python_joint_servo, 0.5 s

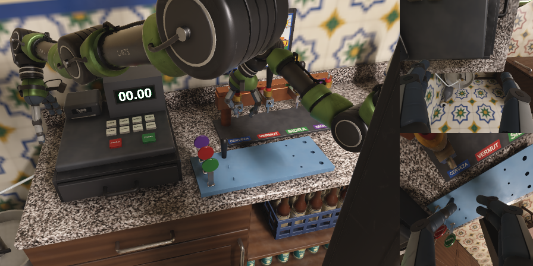R joints -21 20 92 25 -84 138, 570 13 1092, -2 -5 -100, -40 -91 5, 35, tips 0 -27 145, 12 26 147, -12 25 147. L joints 35 63 24 -29 -116 -48, 580 628 1149, 0 0 -100, -99 12 0, 126, tips 0 75 145, 12 -74 147, -12 -74 147. Torso joints 825. Base. Camera -289 327 1687, 79 -15 -60, -21 -98 -4
right.servo_j([-0.368, 0.347, 1.609, 0.443, -1.469, 2.415])
right.gripper.move(0.035)
right.move_thumb(0.000, -0.027, 0.145)
right.move_index(0.012, 0.026, 0.147)
right.move_middle(-0.012, 0.025, 0.147)
left.servo_j([0.611, 1.099, 0.422, -0.498, -2.024, -0.836])
left.gripper.move(0.126)
left.move_thumb(0.000, 0.075, 0.145)
left.move_index(0.012, -0.074, 0.147)
left.move_middle(-0.012, -0.074, 0.147)
torso.move(0.825)
base.move(0.000, 0.000, 0.000)

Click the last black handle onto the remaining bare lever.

right.servo_j([-0.529, 0.354, 1.456, 0.365, -1.270, 2.522])
right.gripper.move(0.036)
right.move_thumb(0.000, -0.026, 0.145)
right.move_index(0.012, 0.027, 0.146)
right.move_middle(-0.012, 0.026, 0.146)
left.servo_j([0.609, 1.096, 0.428, -0.499, -2.028, -0.837])
